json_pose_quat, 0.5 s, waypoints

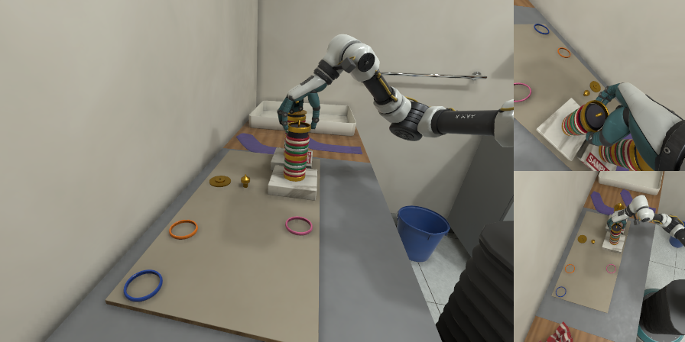R 494 -459 219, 0 0 -100, 100 -2 0, 64, tips 14 6 124, 24 85 125, 6 85 125, -10 42 59, -22 41 54. Base. Camera 651 268 438, -5 -89 -45, -100 4 2
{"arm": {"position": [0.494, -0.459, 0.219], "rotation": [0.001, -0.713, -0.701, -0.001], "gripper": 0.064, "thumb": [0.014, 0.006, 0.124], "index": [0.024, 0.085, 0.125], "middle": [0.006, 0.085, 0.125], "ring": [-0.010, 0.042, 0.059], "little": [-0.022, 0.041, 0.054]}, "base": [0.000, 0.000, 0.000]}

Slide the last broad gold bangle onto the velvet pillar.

{"arm": {"position": [0.494, -0.460, 0.206], "rotation": [0.001, -0.713, -0.701, -0.002], "gripper": 0.074, "thumb": [0.015, 0.000, 0.124], "index": [0.024, 0.091, 0.125], "middle": [0.006, 0.091, 0.126], "ring": [-0.010, 0.041, 0.059], "little": [-0.021, 0.041, 0.053]}}
